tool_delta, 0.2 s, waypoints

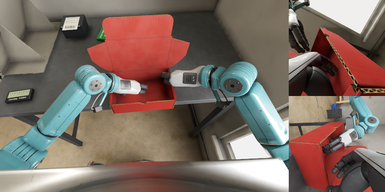R 112 417 330, -8 70 71, -100 -5 -7, 29, tips 14 25 124, 22 69 125, 4 69 125. L -52 502 312, -1 92 39, -100 3 -8, 72, tips 12 -4 124, 19 -93 125, 4 -89 125. Base. Camera 1369, 0 86 51, 100 0 0

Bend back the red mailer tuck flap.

R483488479495511512502t500499500i500501500m500501500 L503503511499501501485t503497500i502505501
